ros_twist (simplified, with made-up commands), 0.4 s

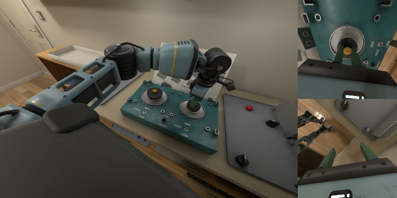R 366 -329 219, 0 1 -100, 87 -50 -1, 76. L 548 38 115, 0 0 -100, -100 10 0, 23. Base. Head 34 46. Camera 162 44 473, 58 38 -72, 55 -83 0

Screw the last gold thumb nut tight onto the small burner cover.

right_twist: {linear: {x: 0.000, y: 0.000, z: 0.000}, angular: {x: 0.00, y: 0.00, z: 0.00}}
right_gripper: {position: 0.076}
left_twist: {linear: {x: 0.001, y: 0.001, z: 0.000}, angular: {x: -0.01, y: -0.02, z: -1.76}}
left_gripper: {position: 0.013}
cmd_vel: {linear: {x: 0.000, y: 0.000}, angular: {z: 0.000}}
head: {pan: 0.00, tilt: 0.00}
